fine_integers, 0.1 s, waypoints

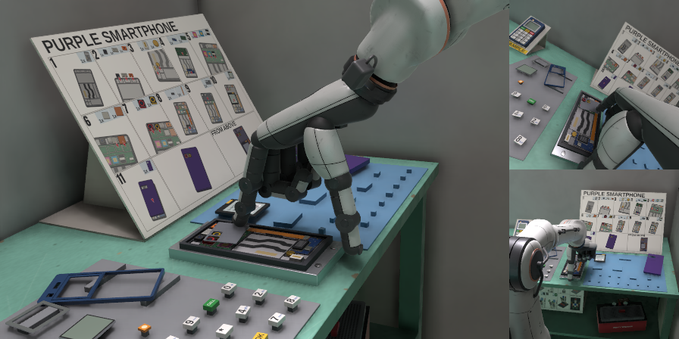R 588 18 798, 3 9 -100, 99 -11 2, 99, tips 22 -16 175, 22 147 177, 8 62 106, -14 57 94, -30 56 84. Base. Camera 281 654 1098, 47 -83 -30, -88 -47 -5
58849,1773,79823,-22990,-20682,-1326,9864,2173,-1566,17496,2153,14691,17661,846,6165,10555,-1429,5718,9363,-3014,5561,8447,0,0,0

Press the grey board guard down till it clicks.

58748,2065,79764,-23305,-20291,-1275,9819,2170,-1579,17492,2146,15058,17509,844,6166,10567,-1447,5711,9377,-2960,5601,8462,-3,-21,-7
